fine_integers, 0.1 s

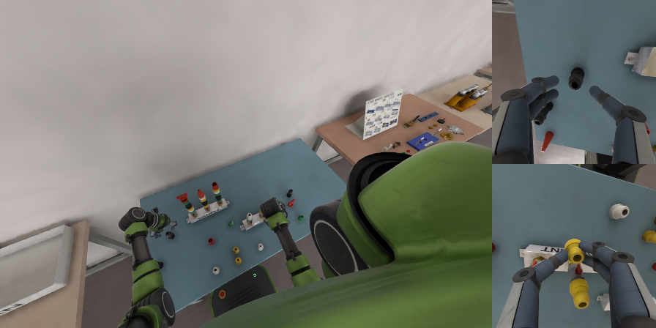R 309 -285 903, -4 12 -99, -28 95 13, 13, tips 0 -15 143, 12 15 145, -12 17 146. L 500 239 896, 0 13 -99, 1 -99 -13, 46, tips 0 32 146, 12 -31 147, -12 -31 147. Base. Camera 100 -33 1788, 55 -26 -79, -43 -90 0
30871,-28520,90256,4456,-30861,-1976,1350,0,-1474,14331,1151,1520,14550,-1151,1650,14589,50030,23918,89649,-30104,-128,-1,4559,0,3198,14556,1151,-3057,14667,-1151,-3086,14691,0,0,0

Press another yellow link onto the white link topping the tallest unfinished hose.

31347,-27804,94260,5132,-30761,-2086,0,0,778,13183,1151,-468,13730,-1152,-511,13633,49999,23930,89655,-30106,-128,-2,4550,0,3164,14563,1152,-3078,14666,-1151,-3075,14697,3,-1,1
